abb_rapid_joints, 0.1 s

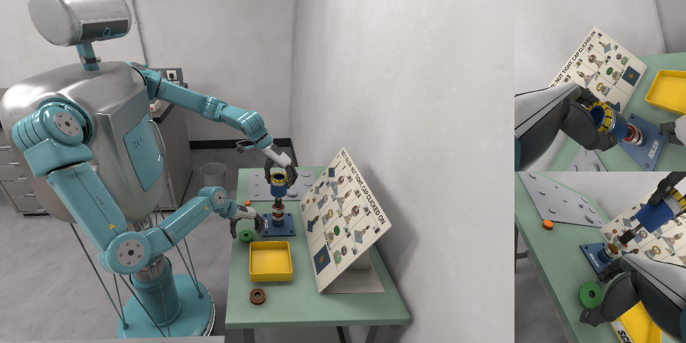R joints 27 25 -58 99 11 -61 38, 428 -69 860, 0 0 -100, 92 39 0, 70, tips 15 4 125, 21 89 126, 4 90 125. L joints 64 14 -69 83 36 -70 41, 549 -1 1020, 0 0 -100, -92 39 0, 51, tips 15 -12 124, 21 -79 125, 4 -78 126. Torso joints 424. Base. Camera 482 -778 1552, -1 85 -53, 100 -1 -3
T_ROB_R: MoveAbsJ [27.1,24.9,-57.9,99.3,11.5,-61.2,38.4], vmax, fine, tool0;
T_ROB_R: g_MoveTo 70.4;
T_ROB_R: Set_thumb [15.5,4.1,124.6];
T_ROB_R: Set_index [21.0,89.5,125.8];
T_ROB_R: Set_middle [3.7,89.6,125.2];
T_ROB_L: MoveAbsJ [63.8,13.7,-68.8,83.2,36.1,-70.0,41.2], vmax, fine, tool0;
T_ROB_L: g_MoveTo 51.4;
T_ROB_L: Set_thumb [14.5,-12.3,124.2];
T_ROB_L: Set_index [21.0,-79.1,125.3];
T_ROB_L: Set_middle [4.1,-78.3,125.5];
Set_torso [424.3];
Set_base [0.0,0.0,0.0];

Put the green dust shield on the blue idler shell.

T_ROB_R: MoveAbsJ [26.2,24.3,-58.2,97.1,10.3,-58.9,38.5], vmax, fine, tool0;
T_ROB_R: g_MoveTo 70.1;
T_ROB_R: Set_thumb [15.1,3.9,124.6];
T_ROB_R: Set_index [20.9,89.7,125.8];
T_ROB_R: Set_middle [3.8,89.8,125.2];
T_ROB_L: MoveAbsJ [61.3,13.1,-69.8,80.8,33.8,-66.6,41.2], vmax, fine, tool0;
T_ROB_L: g_MoveTo 36.4;
T_ROB_L: Set_thumb [15.2,-31.6,121.3];
T_ROB_L: Set_index [20.3,-66.7,123.4];
T_ROB_L: Set_middle [4.1,-70.7,123.2];
Set_base [-0.1,0.2,0.0];
